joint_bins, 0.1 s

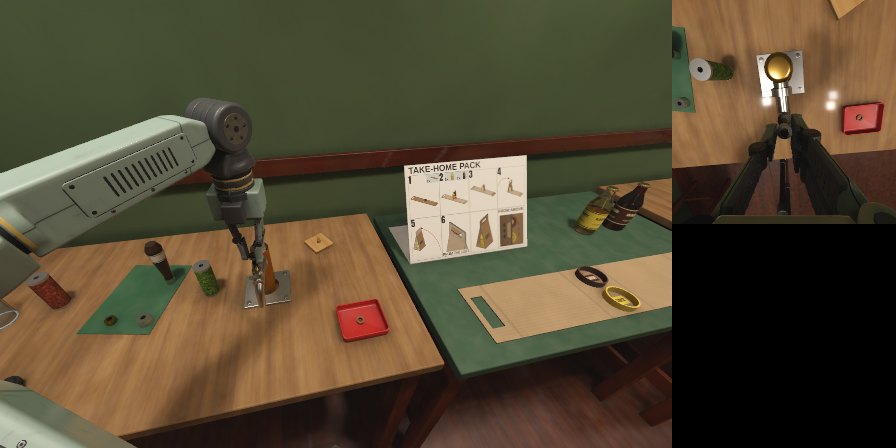R joints -68 115 74 107 62 97 -36, 656 62 1009, 0 0 -100, -13 -99 0, 17. Torso joints 619. Base. Camera 241 -19 1363, 78 -18 -60, -22 -98 0

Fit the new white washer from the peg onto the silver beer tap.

128 127 129 129 129 127 128 24 128 128 128 128
